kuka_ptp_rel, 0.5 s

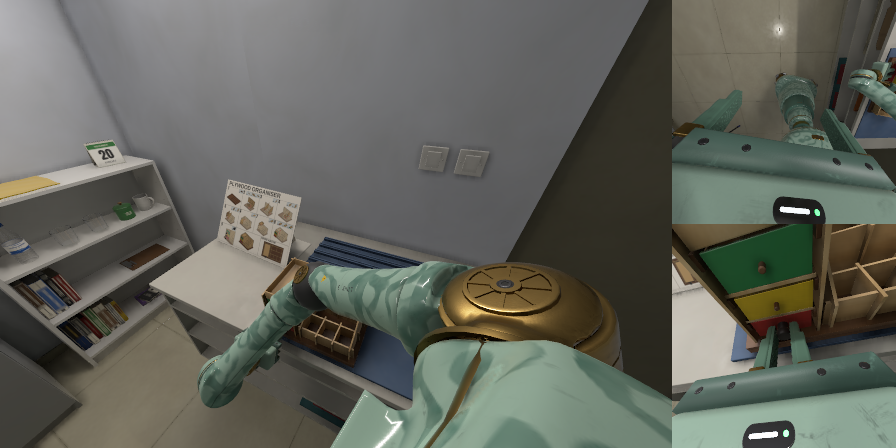R joints 65 12 -117 67 89 -135 21, 465 -268 47, 23 -86 -44, -97 -26 0, 17. L joints 139 45 -114 107 159 -111 91, 402 219 461, 0 0 -100, 0 -100 0, 110. Torso joints 425. Base. Head -51 33. Camera 95 -69 662, 52 -66 -54, -78 -62 0

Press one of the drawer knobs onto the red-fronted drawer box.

R: PTP_REL {A1 0.11, A2 0.16, A3 0.06, A4 0.25, A5 0.07, A6 -0.01, A7 -0.05}
R: GRIP(32.3)
